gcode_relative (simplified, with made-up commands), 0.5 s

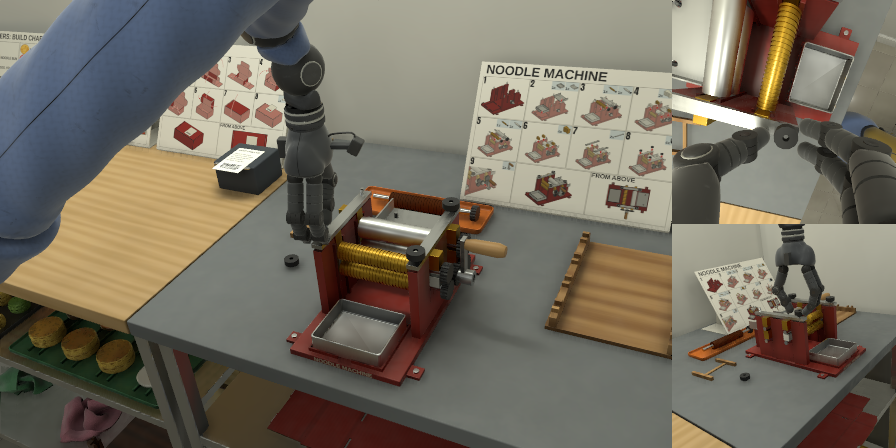R 433 -649 189, 1 0 -100, -94 35 0, 33, tips 0 -28 177, 15 27 178, -15 27 178. Base. Camera -506 -666 760, 85 -1 -52, -7 -99 -11

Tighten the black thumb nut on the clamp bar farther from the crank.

G91 G1 X-0.4 Y3.0 Z0.0 A-0.1 B0.3 C52.9 S32.9
